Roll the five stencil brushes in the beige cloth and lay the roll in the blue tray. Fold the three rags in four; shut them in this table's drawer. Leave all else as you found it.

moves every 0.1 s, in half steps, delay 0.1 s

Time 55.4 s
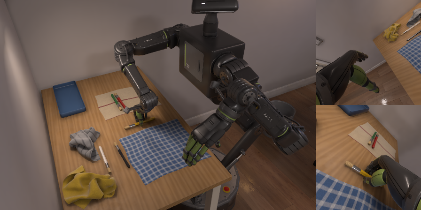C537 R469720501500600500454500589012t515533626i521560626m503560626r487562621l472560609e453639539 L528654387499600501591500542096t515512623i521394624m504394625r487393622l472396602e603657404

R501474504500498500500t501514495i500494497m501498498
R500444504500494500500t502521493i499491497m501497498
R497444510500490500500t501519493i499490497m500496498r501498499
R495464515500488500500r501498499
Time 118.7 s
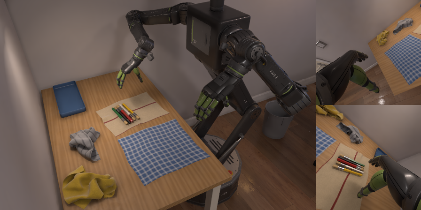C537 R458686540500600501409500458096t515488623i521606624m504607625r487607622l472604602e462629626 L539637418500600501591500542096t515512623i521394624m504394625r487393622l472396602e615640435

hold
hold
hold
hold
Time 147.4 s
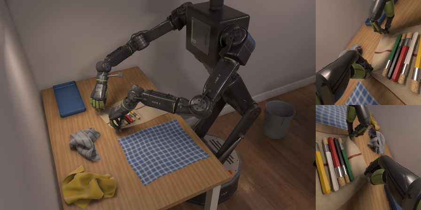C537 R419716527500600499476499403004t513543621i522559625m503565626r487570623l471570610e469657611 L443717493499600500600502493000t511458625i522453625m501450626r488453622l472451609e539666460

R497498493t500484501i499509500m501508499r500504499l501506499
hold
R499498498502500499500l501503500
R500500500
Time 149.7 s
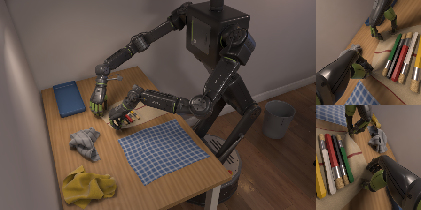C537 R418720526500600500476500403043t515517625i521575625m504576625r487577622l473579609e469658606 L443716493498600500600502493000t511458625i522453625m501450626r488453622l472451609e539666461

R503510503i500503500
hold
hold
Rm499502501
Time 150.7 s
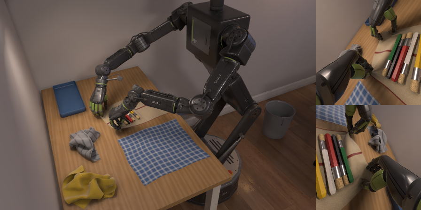C537 R418720526500600500476500403044t515517624i521576625m503576625r487577622l473579609e469658606 L443717493498600500600502493000t511458625i522453625m501450626r488453622l472451609e539666461

Rm500502500
hold
Rm501502501
hold
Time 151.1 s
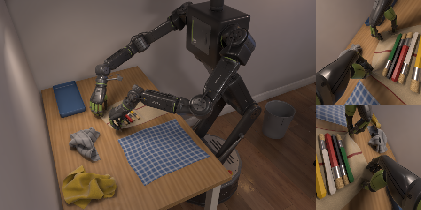C537 R418720526500600500476500403044t515517624i521577625m504577625r487577622l473579609e469658606 L443717493498600500600502493000t511458625i522453625m501450626r488453622l472451609e539666461

hold
hold
hold
hold
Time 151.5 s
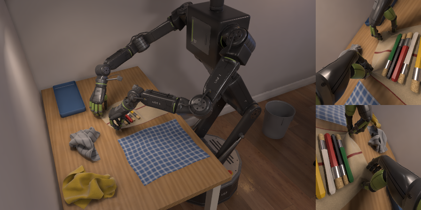C537 R418720526500600500476500403044t516517624i521577625m504576625r487577622l473579609e469658606 L443717493498600500600502493000t511458625i522453625m501450626r488453622l472451609e539666461

Rm500502501
Rt499501500i500501501
Rt499501499
hold
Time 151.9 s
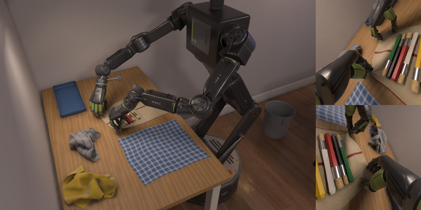C537 R418720526500600500476500403044t515517624i521577625m504576625r487577622l473579609e469658606 L443717493498600500600502493000t511458625i522453625m501450626r488453622l472451609e539666461

R505510502504500500500
Rt500499500i501501500
Rt500499501
hold
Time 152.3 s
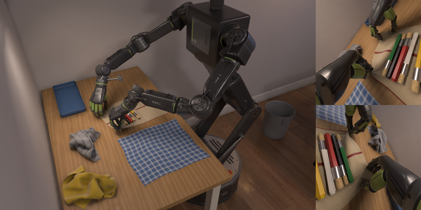C537 R418720526499600500476500403044t515517624i521576625m504577625r487577622l473579609e469658606 L443717493498600500600502493000t511458625i522453625m501450626r488453622l472451609e539666461

R505508502
hold
Rm499501501
R505508502504498499500
hold
Ri500501500
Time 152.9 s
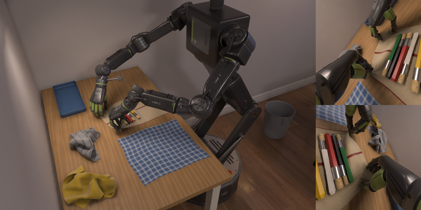C537 R418720525500600501476501403044t515517625i521576625m504576625r487577622l473579609e469658606 L443717493498600500600502493000t511458625i522453625m501450626r488453622l472451609e539666461

Rm500502500
hold
hold
hold
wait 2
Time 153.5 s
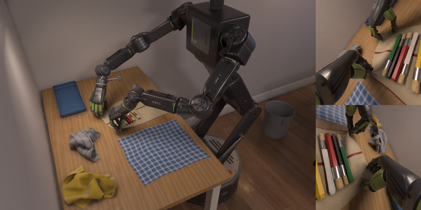C537 R418720525500600501476501403044t515517625i521577625m504577625r487577622l473579609e469658606 L443717493498600500600502493000t511458625i522453625m501450626r488453622l472451609e539666461

Rm500501501
hold
hold
Ri500500501
hold
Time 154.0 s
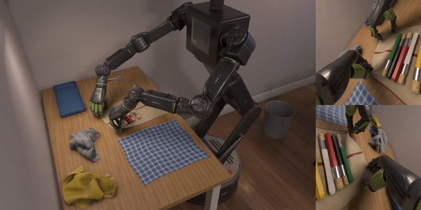C537 R418720525500600501476501403044t515517625i521577625m504576625r487577622l473579609e469658606 L443717493498600500600502493000t511458625i522453625m501450626r488453622l472451609e539666461

hold
R504510505500500500500
R504510505497500499500
hold
R504510505500500500500
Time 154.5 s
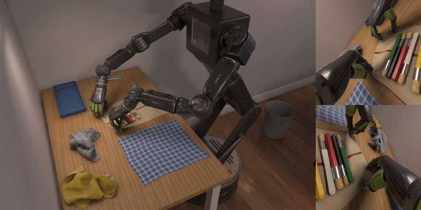C537 R418720526500600499476499403044t515517624i521576626m504577626r487577622l473579609e469658606 L443717493498600500600502493000t511458625i522453625m501450626r488453622l472451609e539666461

hold
Ri500501499
Rm501500500
Rt501499500
hold
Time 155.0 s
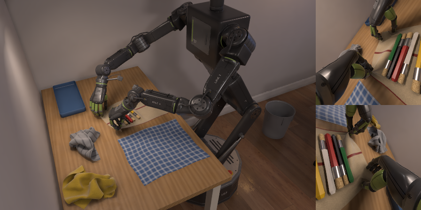C537 R418720526500600499476499403044t515518624i521577625m504577626r487577622l473579609e469659607 L443717493498600500600502493000t511458625i522453625m501450626r488453622l472451609e539666461

Ri500499500
Rt501500500m500499499r500499500
R505510502502500499500t500504500i500496500m499495500r500495500l500496500
R507510502i500496500
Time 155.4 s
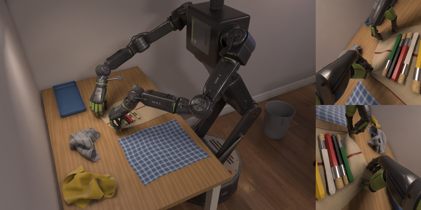C537 R418720526499600499476499403044t515517624i521576625m505577625r487577622l473579609e469659607 L443717493498600500600502493000t511458625i522453625m501450626r488453622l472451609e539666461

R506508500i500496500r500495500l500496500
R507508502t501504500i500496500m500495500r500495500l500496500
R508510499t501505500i500496500m500495500r500495500l500496500
Rt501500500i500496500m500495500r500495500l500496500
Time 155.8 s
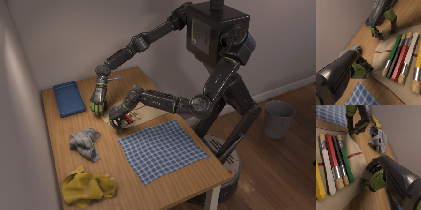C537 R418721525500600500476499403038t514519624i521572625m504572625r487571622l473574609e469658606 L443717493498600500600502493000t511458625i522453625m501450626r488453622l472451609e539666461

R508508499i500496500m500495500r500495500l500495500
R508508499i500496500m500495500r500495500l500495500
R508508499i500496500m500495500r500495500l500495500
R509510501i500496500m500496500r500495500l500495500
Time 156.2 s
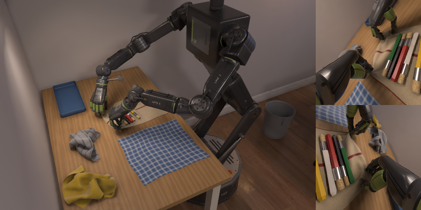C537 R418721525500600500476499403033t513518624i521567625m504565625r487565622l472569609e469659606 L443717493498600500600502493000t511458625i522453625m501450626r488453622l472451609e539666461

R511510500i500496500m500496500r500495500l500495500
Rm500496500r500495500l500495500
R509510501i500497500m500496500r500495500l500494500
R509510501i500497500m500496500r500495500l500494500
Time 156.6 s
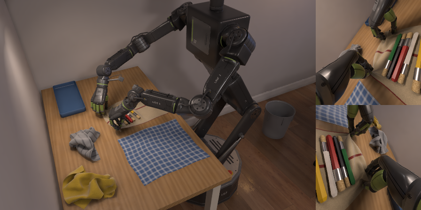C537 R419721524500600499476499403028t512518624i521562625m504560625r487558622l472562609e470659606 L443716493498600500600502493000t511458625i522453625m501450626r488453622l472451609e539666461

R511510500i500497500m500496500r500495500l500494500
Ri500497500m500496500r500495500l500494500
R509510501i500497500m500496500r500494500l500494500
R509510501i501497500m500496500r500494500l501494500
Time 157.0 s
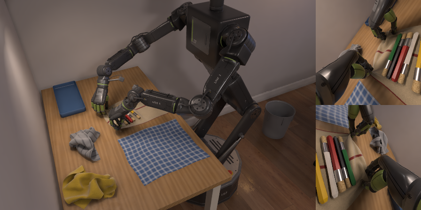C537 R420721524499600499476499403023t512518624i520558625m504555625r487552622l472554610e470659606 L443717493498600500600502493000t511458625i522453625m501450626r488453622l472451609e539666461

R509510501i501502500m500496500
R509510501i500503501m500496501
Rm500496501
Rt503507500m500501500r501503500l500502500
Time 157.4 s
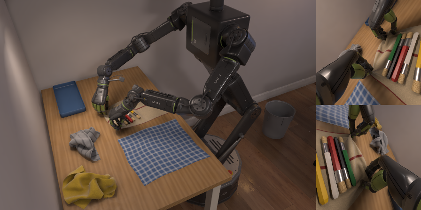C537 R420721524499600500476499403021t512518624i521557625m504550625r487547622l473549610e470659606 L443717493498600500600502493000t511458625i522453625m501450626r488453622l472451609e539666461

Rt503521497i500494498m500498498r500502500
Rt504533491i500488495m501495496l500501500
Rt505537487i499483493m501491496r500499500l500499500
Rt504526489i499487495m501492497r500498500l500498500
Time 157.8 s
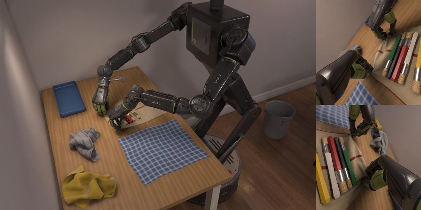C537 R421721524500600500476500403000t515537621i521551623m504547623r487549622l473551610e470659607 L443717493498600500600502493000t511458625i522453625m501450626r488453622l472451609e539666461

hold
R503506503502500499500t503524490i500487495m500492497
Rt503525489i500486494
R505506502t503526489m500492496
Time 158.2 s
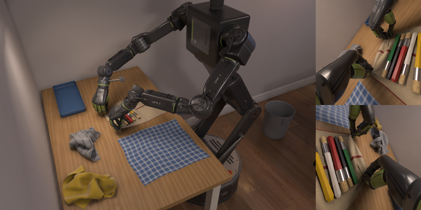C537 R421721524500600499476499403000t516537622i521550623m505546624r487547622l473549610e470659606 L443717493498600500600502493000t511458625i522453625m501450626r488453622l472451609e539666461

R505502502t503526489i499485494m502493497
R504498505
R504492505t503527488m500492496
R506488504t503528487i502484493
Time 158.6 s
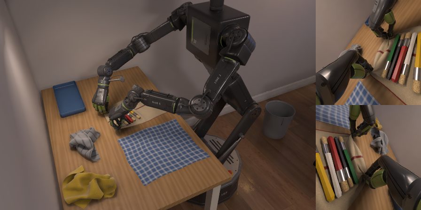C537 R421721524500600500476500403000t516536623i517549624m506545625r487547622l473549609e470659607 L443717493499600500600501493000t511458625i522453625m501450626r488453622l472451609e539666461

R507482502t503529487
R504482500i502483492
R504486500t503527487i499482492
R503490501
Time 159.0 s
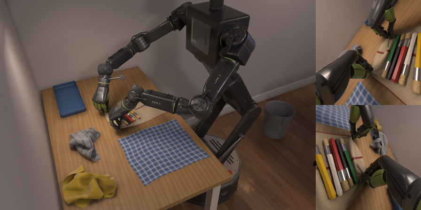C537 R422718524500600500476500403000t516539622i521551625m503544624r487547622l473549609e469658608 L443717493498600500600502493000t511458625i522453625m501450626r488453622l472451609e539666460

Rt503527487
hold
Ri498481491
hold
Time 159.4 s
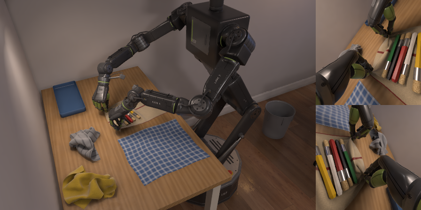C537 R422717524500600500476500403000t516539622i521550626m503545624r487547622l473549609e469658609 L443717493499600500600501493000t511458625i522453625m501450626r488453622l472451609e539666460

hold
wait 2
R505490502499500503500 L507492502499500503500
R511484506497500503500 L510484505498498505500
R514478509496500506500 L516480507496498506500
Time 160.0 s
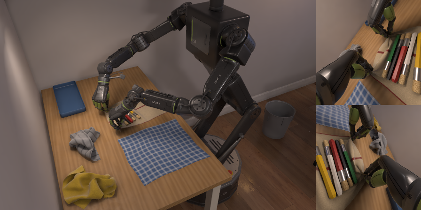C537 R422716525499600500476499403000t517539622i522550626m503545624r487547622l473549609e469658611 L444716494497600500600503493000t511458625i522453625m501450626r488453622l472451609e540667460

R515476511494500507500 L519478510494500507500
R516476513495500508500 L520480512494500507500
R518480514495500508500 L520480512495500508500
R518484514494500507500 L521486509495500508500
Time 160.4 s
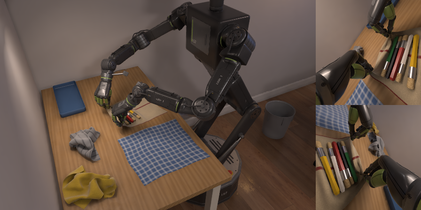C537 R424712527495600496476495403000t517539622i522550626m503545624r487547622l473549609e470658617 L446712495493600497600507493000t511458625i522453625m501450626r488453622l472451609e542668459

R518488514494500507500 L521490511492500507500
R520490514495500508500 L520492514492500507500
R521494515495500508500 L522492513495500508500
R522494517495500508500 L524494512495500508500
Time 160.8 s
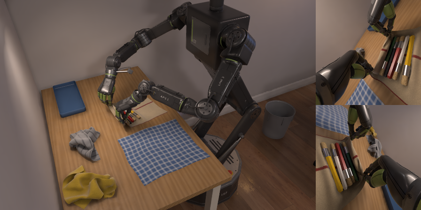C537 R428710530489599492477490403000t517539622i522550626m503544624r487547622l473549609e472658624 L450710498487599492599512493000t511457625i522453625m501450626r488453622l472451609e545670458

R524494517495500508500 L525494514493500509500
R523496515493500509500 L525496514493500509500
R523498515493500509500 L523498515492500507500
R522500517495500508500 L523502515492500507500
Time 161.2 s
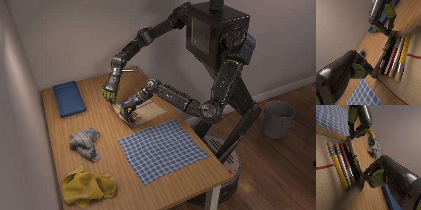C537 R432709533481597487477483404000t517539622i522551626m503544624r487547622l473549609e477660633 L455709501480597487598519492000t511457625i522453625m501450626r488453622l472451609e551673458

R524504517495500508500 L523504515493500509500
R524508517493498509500 L525508516495500508500
R525510516493498509500 L525510516493500509500
R524510517493500509500 L523512515493500509500e517512506
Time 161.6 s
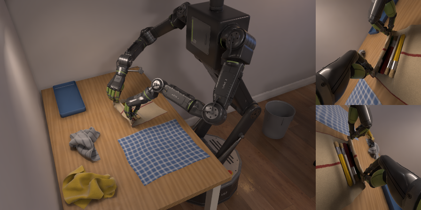C537 R436710536476596483479477405000t517539622i522551626m503544624r487547622l473549609e480661638 L459710504475595483597524491000t511457625i522453625m501450626r488453622l472451609e554676459

R523512515495500508500 L522512513495500508500e517510506
R519510510496500506500 L517510511496500506500e516510507
R514508508497500503500 L514510508497500503500e511510506
R508504503499500503500 L508504503499500503500e505504502
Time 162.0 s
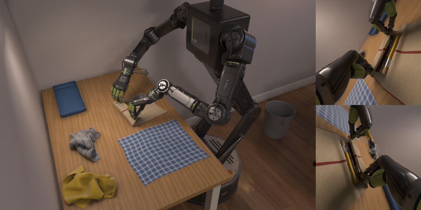C537 R440713539471593479481472406000t517539622i522551626m503544624r487547622l473549609e485663642 L463713507469593479595529489000t511457625i522453625m501450626r488453622l472451609e558678461

hold
L502498499
hold
hold
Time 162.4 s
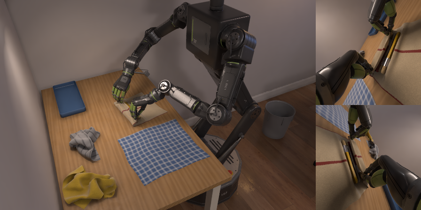C537 R441713540470593478481471406000t517539622i522551626m503544624r487547622l473549609e486663643 L464713507468592479595530489000t511457625i522453625m501450626r488453622l472451609e559679461

hold
hold
hold
hold
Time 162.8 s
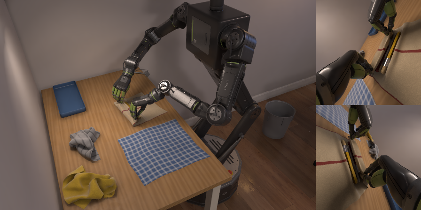C537 R441713540470593478481471406000t517539622i522551626m503544624r487547622l473549609e486663643 L464713507468592479595530489000t511457625i522453625m501450626r488453622l472451609e558679461

hold
hold
hold
hold
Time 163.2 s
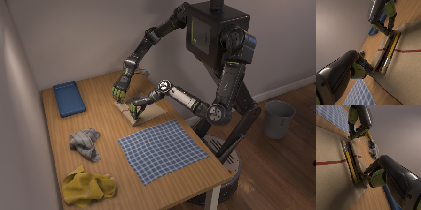C537 R441713540470593478481471406000t517539622i522551626m503544624r487547622l473549609e486663643 L464713507468592479595530489000t511457625i522453625m501450626r488453622l472451609e558679461

hold
R503498501
R506498504499500503500 L507498502497500503500
R509496507497500503500 L510498505496500506500
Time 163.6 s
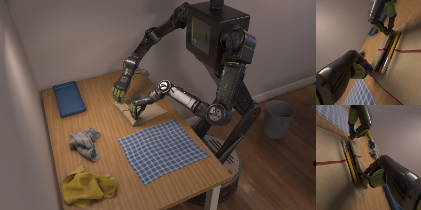C537 R441713540469593478481471406000t517539622i522551626m503544624r487547622l473549609e487663644 L464713507468592478595530489000t511457625i522453625m501450626r488453622l472451609e559679461

R512496508496500506500 L513500506496498506500
R512498508496500506500 L513498506496498506500
R512500508496500506500 L513498506496500506500
R512500508496500506500 L513500506496500506500
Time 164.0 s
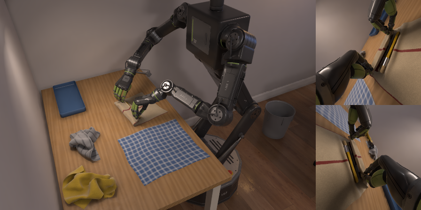C537 R443713541467591476482468407000t517539622i522551626m503544624r487547622l473549609e489664646 L466713509465590476594534489000t511457625i522453625m501450626r488453622l472451609e560680462

R511500506496500506500t502527487 L512502504496500506500
R509502507496500506500 L510502505496500506500
R510504509496500506500 L512504504496500506500
R509502507496500506500 L513504506496500506500
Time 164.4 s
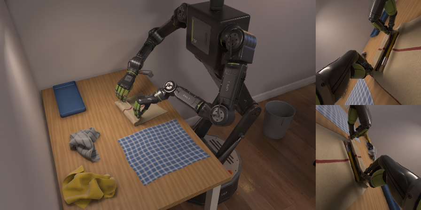C537 R445714543462588472483464408000t517540622i522551626m503545624r487547622l473549609e494666649 L468714510460588473592538488000t511457625i522453625m501450626r488453622l472451609e564682464

R511504506498500505500 L510504505495500504500
R508502503 L508502503497500503500
hold
hold
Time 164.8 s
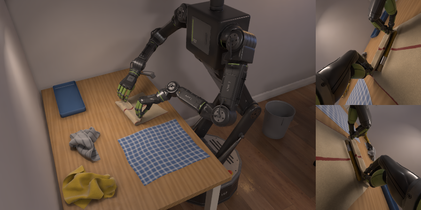C537 R446715544460587471484462409000t517540622i522551626m503545624r487547622l473549609e496667649 L470715511458586471591540487000t511457625i522453625m501450626r488453622l472451609e565683465

hold
hold
Rt502525488i497482491m502495496r500502500l499501500 Lt508467484i497516492m503510495r500498500l500499500
R502496499t500511495i498495497m501505499r499511501l500506501 Lt506485493i499499500m502500498r499489501l498492501
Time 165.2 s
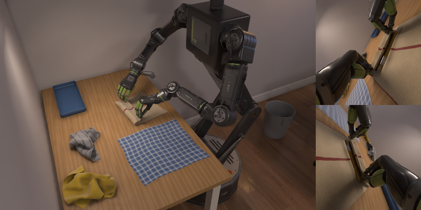C537 R446715544460587471484462409000t517540622i522551626m503545624r487547622l472549609e496667649 L470715511458586471591540487000t511457625i522452625m501449626r488453622l472451609e565683465

Rt499490501i499514500m501522501r499520501l498518501 L502496499t504511499i500482502m501485500r499479501l498480501
R503494497t498479502i499519500m500523501r500521500l500525500 Lt504523500i500474501m502479499r499477501l500475500
Rt498475503i500523499m500525501r501519500l500518500 L501494502t504528500i499478499m502480499r501486499l502481499
Rt499484501i500514499m500513500r501511499l501507499 Lt501520500i499486498r501492499l502491499
